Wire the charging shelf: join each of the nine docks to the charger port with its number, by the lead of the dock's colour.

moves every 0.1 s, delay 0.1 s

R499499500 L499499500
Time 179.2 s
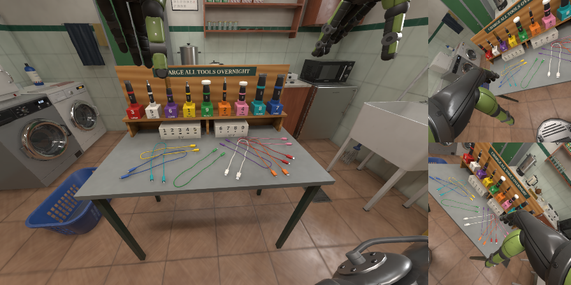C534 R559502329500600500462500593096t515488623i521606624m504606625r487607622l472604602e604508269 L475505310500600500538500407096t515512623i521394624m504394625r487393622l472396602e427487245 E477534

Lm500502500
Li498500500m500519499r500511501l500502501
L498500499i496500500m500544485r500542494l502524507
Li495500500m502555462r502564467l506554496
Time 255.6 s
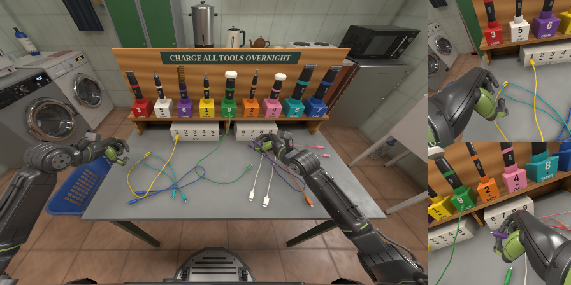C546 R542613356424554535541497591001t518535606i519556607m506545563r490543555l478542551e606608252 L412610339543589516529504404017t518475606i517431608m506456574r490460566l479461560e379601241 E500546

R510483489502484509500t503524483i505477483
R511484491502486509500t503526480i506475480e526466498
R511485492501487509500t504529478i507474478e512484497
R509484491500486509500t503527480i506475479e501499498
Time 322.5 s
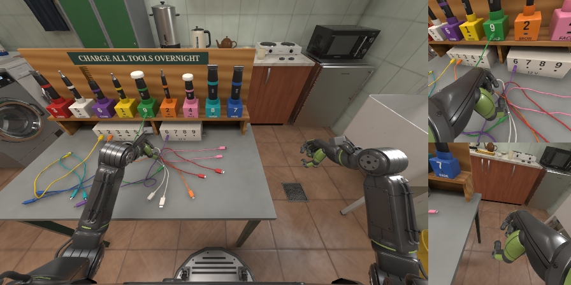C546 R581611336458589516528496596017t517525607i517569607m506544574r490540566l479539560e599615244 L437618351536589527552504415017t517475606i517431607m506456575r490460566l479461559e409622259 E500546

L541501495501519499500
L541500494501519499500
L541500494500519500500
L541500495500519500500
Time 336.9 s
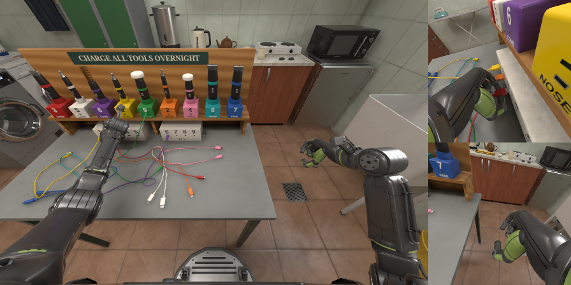C546 R581611336458589516528496596017t517525607i517569607m506544574r490540566l479539560e599615244 L372630382494590544600504505006t519468607i518440609m506454562r490457555l478458550e403601286 E500546

L499500504500510499500
L499501504
hold
L500501504501501500500
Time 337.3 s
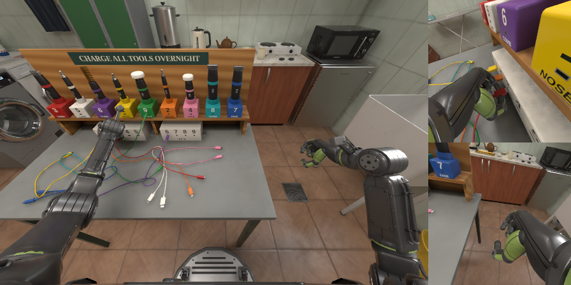C546 R581611336458589516528496596017t517525607i517569607m506544574r490540566l479539560e599615244 L372630383499590544600504495006t518468607i518440609m506454562r490457555l478458550e402602284 E500546

hold
hold
hold
hold
L500501497
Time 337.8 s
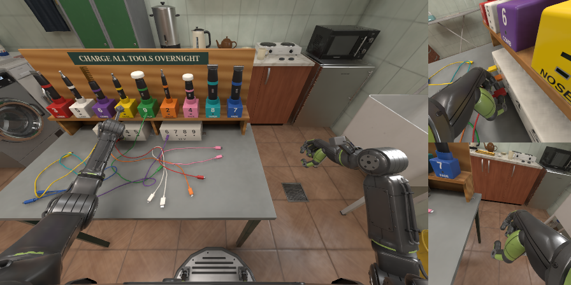C546 R581611336458589516528496596017t517525607i517569607m506544574r490540566l479539560e599615244 L372630383498590544600505495006t518468607i518440609m506454562r490457555l478458550e402602284 E500546

L500501491
L499501488t503479487i505521486
L499498489t502483490i504517490m500500499
L500498492t501488493i503513493r500499499l500499499
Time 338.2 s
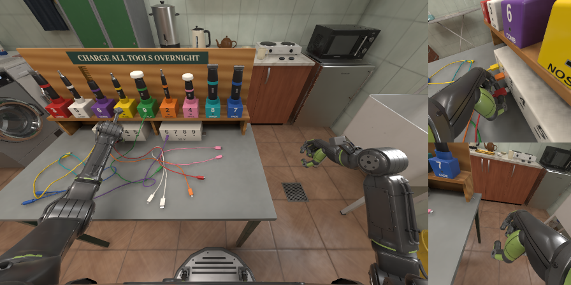C546 R582611335458589516528496596017t517525607i517569607m506544574r490540566l479539560e600615243 L372630378499590545600504494006t519468607i518440609m506454562r490457555l478458550e400604279 E500546

Lt500490494i502511494l500499500
hold
Lm500500501r500500501l500500501
hold
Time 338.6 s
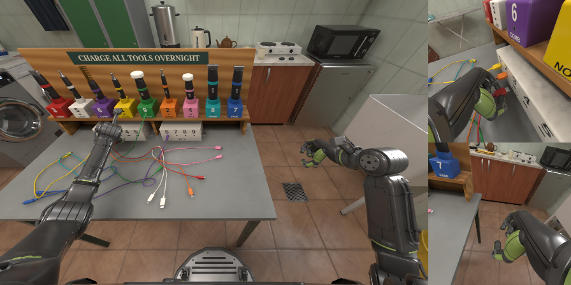C546 R581611335458589516528496596017t517525607i517569607m506544574r490540566l479539560e600615243 L372630378499590544600504494006t519468607i518440609m506454562r490456555l478457550e400604279 E500546

hold
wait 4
L502497506499499500500
L503495511498498499500
L502496510
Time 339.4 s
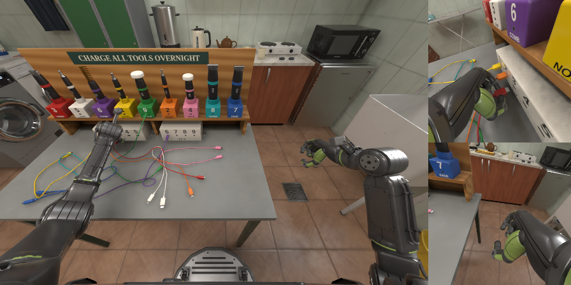C546 R582611335458589516528496596017t517525607i517569607m506544574r490540566l479539560e600615244 L373630380499590544600504495006t519468607i518440609m506454562r490456556l478458551e402602282 E500546

L500497505
L501497501
L502496500t501488493i503513493
L501498500t501489494i503512493
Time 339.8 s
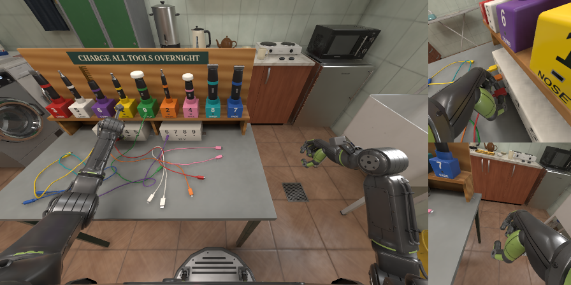C546 R581611335458589516528496596017t517525607i517569607m506544574r490540566l479539560e600615243 L373629382499590543600503496006t519468607i518440609m506454562r490456556l478458551e402602284 E500546

L499501501t500490494
L499503500t501488493i501514492
L499503500t502486492i501516490
L498503500t503483491i502518489
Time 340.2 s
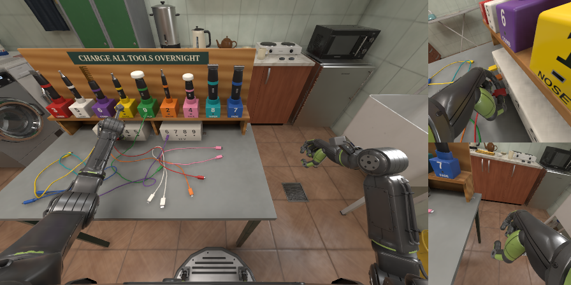C546 R581611335458589516528496596017t517525607i517569607m506544574r490540566l479539560e599615244 L373630382499590543600503495006t518468606i519439609m506454562r490456556l478458551e402602284 E500546

L498502500t502486492i503516490
Lt502483490i504518488
L500499500500499500500t503481489i505520487
L500498501t503479487i505522485
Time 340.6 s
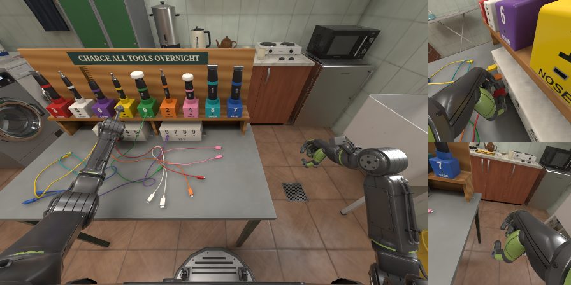C546 R581611336458589516528496596017t517525607i517569607m506544574r490540566l479539560e599615244 L372630382499590543600503496006t518468606i518440609m506454562r490456556l478458551e402602284 E500546

L501498502500498500500t503478486i505523484
hold
hold
hold
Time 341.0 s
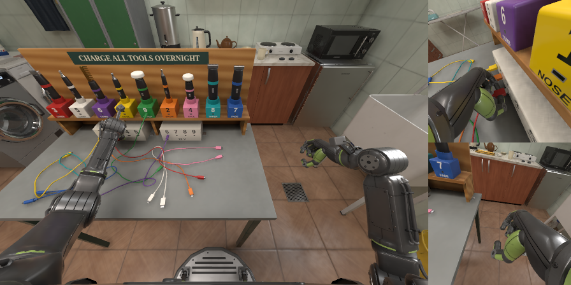C546 R581611336458589516528496596017t517525607i517569607m506544574r490540566l479539560e600615244 L373630382498590543600503498006t518468606i518439609m506454562r490456556l478458551e403601285 E500546

L501498503
L500497505
hold
L501498504
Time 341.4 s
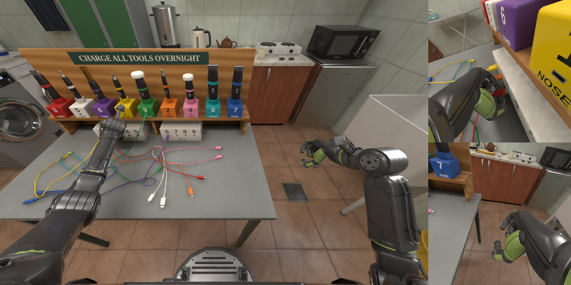C546 R581611336458589516528496596017t517525607i517569607m506544574r490540566l479539560e600615244 L372630383498590543600503498006t517467606i518439610m506454562r490456556l478458551e403601286 E500546

hold
L501500503
Le498497502
hold
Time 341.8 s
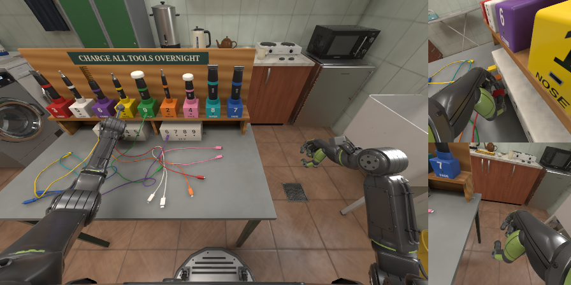C546 R581611336458589516528496596017t517525607i517569607m506544574r490540566l479539560e600615244 L372630383498590543600503498006t517467606i518439610m506454562r490456556l478458551e403601286 E500546

hold
L501499496
L501499490
L499499488t503480488i504522484
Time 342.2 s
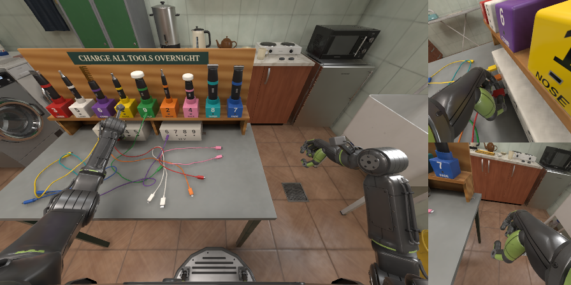C546 R581611336458589516528496596017t517525607i517569607m506544574r490540566l479539560e600615244 L373630382498590543600503498006t519467607i518439610m506454562r490456556l478458551e402602283 E500546

L499498488t502484491i503518488m500500499r500500499
Lt501489494i502514492l500500499
L500499497t500490495i501512493
Li502512493l501500500
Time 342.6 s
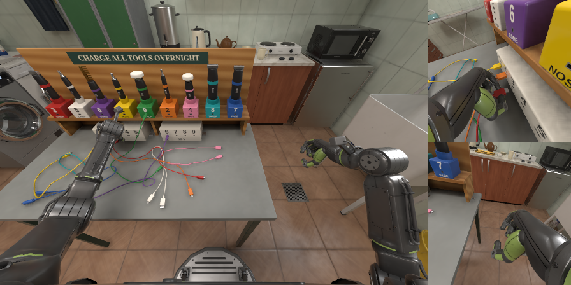C546 R581611335458589516528496596017t517525607i517569607m506544574r490540566l479539560e600615244 L373630378498590543600503498006t520468607i518440609m506454562r490456555l477458550e400603281 E500546

Lm500500501
hold
hold
L499499502502501500500
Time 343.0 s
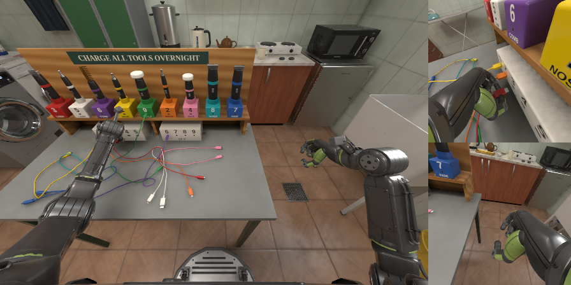C546 R581611335458589516528496596017t517525607i517569607m506544574r490540566l479539560e600615243 L373630378498590543600503498006t520468607i518440609m506454562r490456555l478458550e400603281 E500546

L499500506503502500500
L498500506504503500500
L499500506504503500500
L499499504
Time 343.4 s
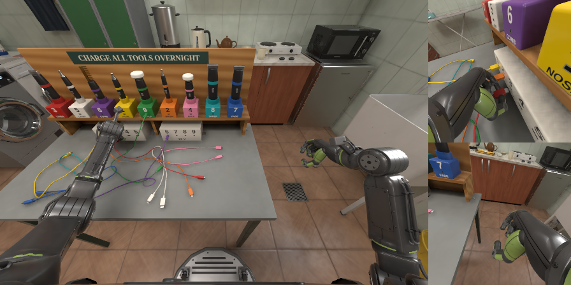C546 R581611335458589516528496596017t517525607i517569607m506544574r490540566l479539560e600615243 L372630381500588547600503494006t520468607i518440609m506454562r490456555l478458550e400603281 E500546

L500500503
L499502503t500490494r500500501
L498503501
L498500500t500488494i502512493
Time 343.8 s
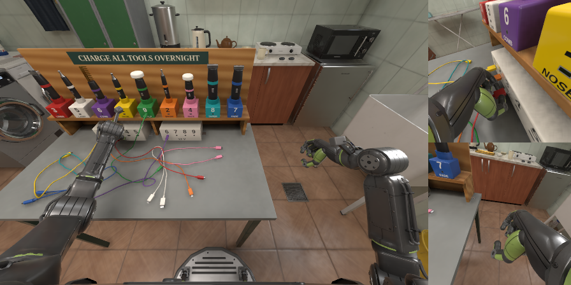C546 R581611336458589516528496596017t517525607i517569607m506544574r490540566l479539560e599615244 L372630383500588548600504494006t520468607i518440609m506454562r490456556l478458550e401603282 E500546

L499499500t500486492i503514491
L500497500t500484491i503516490
L501496500t501482489i504518488
L501495500t501480488i505520486
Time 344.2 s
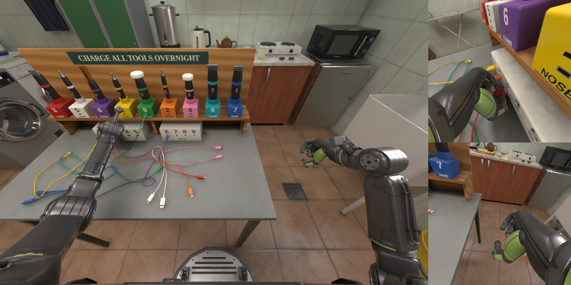C546 R581611336458589516528496596017t517525607i517569607m506544574r490540566l479539560e600615244 L372630382500588548600504494006t520468607i518440609m506454562r490456556l478458550e401603282 E500546

L502494500t501478486i505522484
L501496500
L500499501
L500501501500499500500
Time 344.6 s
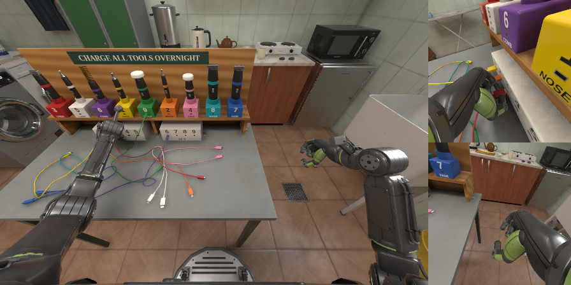C546 R582611336458589516528496596017t517525607i517569607m506544574r490540566l479539560e600615244 L373629382500588548600503494006t520468607i518440609m506454562r490456556l478458550e401602282 E500546

L500501502
L500500502500499500500
hold
hold
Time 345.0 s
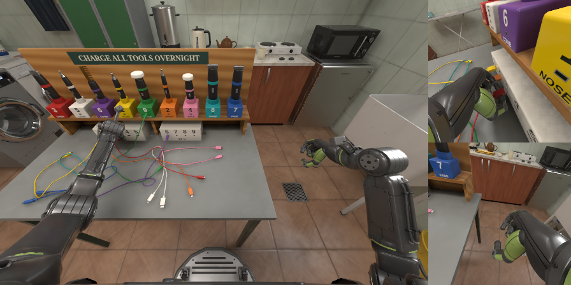C546 R581611336458589516528496596017t517525607i517569607m506544574r490540566l479539560e600615244 L372630383499588548600503495006t520468607i518440609m506454562r490456556l478458550e402602283 E500546

hold
hold
L501500502501501500500t501476484i505524483
L501500504t501475482i506525481
L501499505500498500500
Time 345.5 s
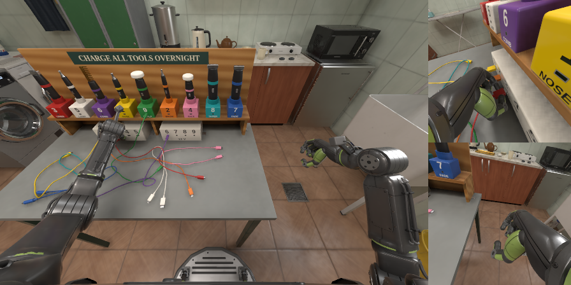C546 R581611336458589516528496596017t517525607i517569607m506544574r490540566l479539560e600615244 L372630383499588548600504495006t520468607i518440609m506454562r490456556l478458550e402602283 E500546

L502498507500496500500t502474482
L502498508500499500500
L500499509501503500500
L500500509501501500500
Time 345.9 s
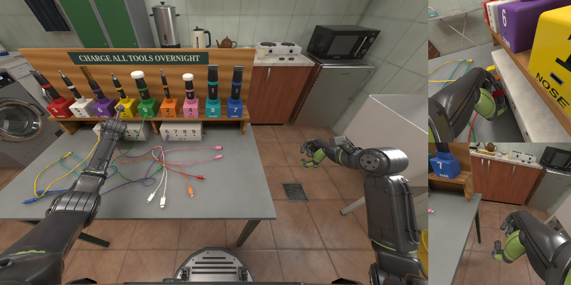C546 R581611336458589516528496596017t517525607i517569607m506544574r490540566l479539560e599615244 L372630385498588547600504498006t518468607i518439609m506454562r490456556l478458550e403602285 E500546

L501501510501496500500
L502501510501493500500
L504500508500493500500
L503499507500498499500
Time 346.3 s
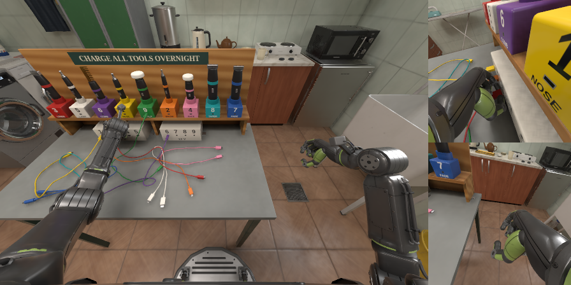C546 R581611336458589516528496596017t517525607i517569607m506544574r490540566l479539560e599615244 L372630386494588548600504505006t517467607i518439609m506454562r490456556l478458550e406600289 E500546

L501498506500504499500
L501498506501505500500
hold
hold
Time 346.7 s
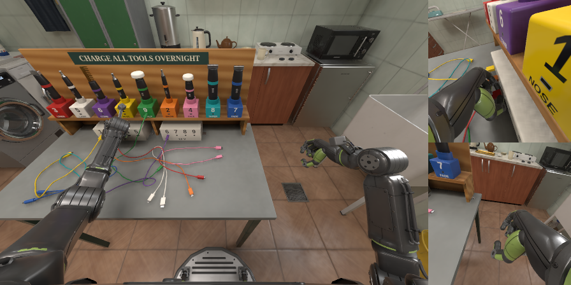C546 R581611336458589516528496596017t517525607i517569607m506544574r490540566l479539560e600615244 L373630386495588548600504503006t517467607i518439609m506454562r490456556l478458550e406601288 E500546

L501499504
L500499502
L500499501500501499500
L500499501
